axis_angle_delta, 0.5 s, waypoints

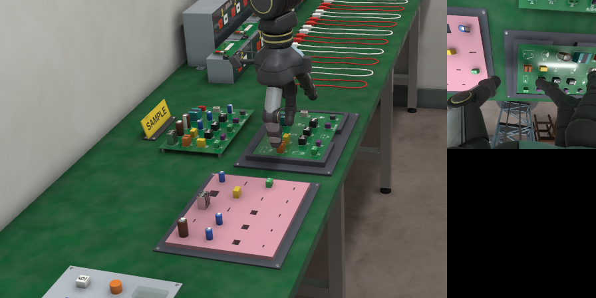R 568 105 76, 0 -2 -100, 19 -98 2, 71, tips 0 -55 176, 30 124 157, 0 39 178, -30 125 157. Camera -110 1329 736, 50 -74 -45, -85 -52 -9

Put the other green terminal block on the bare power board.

position: -2.0 8.3 -0.4; rotation: 0.97 0.24 0.02 0.5; gripper: 3.6; thumb: 0.0 2.0 0.0; index: 0.0 -0.1 0.1; middle: 0.0 -1.6 0.0; ring: 0.0 0.0 0.0
